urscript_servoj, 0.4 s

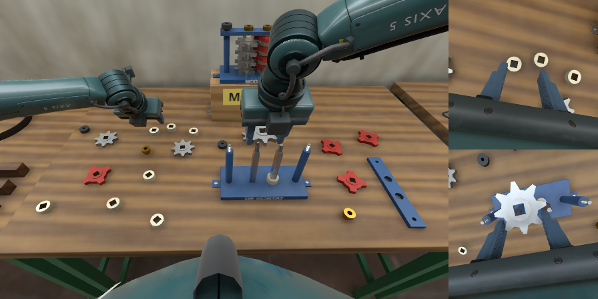R joints 131 24 -126 115 -76 59 78, 436 -91 179, 26 0 -97, 2 -100 0, 53. L joints 92 39 -108 87 -118 52 59, 631 208 77, 57 -3 -82, -4 -100 0, 47. Torso joints 371. Base. Camera 110 -1 480, 70 -1 -72, -2 -100 0
servoj([2.2905, 0.4256, -2.2051, 2.0028, -1.3299, 1.0241, 1.3560]) # right
rq_move(131) # right
servoj([1.6103, 0.6860, -1.8777, 1.5199, -2.0576, 0.9059, 1.0320]) # left
rq_move(147) # left
set_torso([0.371])
set_base([0.000, 0.000, 0.0000])

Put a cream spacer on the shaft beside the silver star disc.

servoj([2.2913, 0.3950, -2.1995, 2.0342, -1.3402, 1.0135, 1.4386]) # right
rq_move(154) # right
servoj([1.5408, 0.6444, -1.8775, 1.3671, -2.0389, 0.8153, 0.9432]) # left
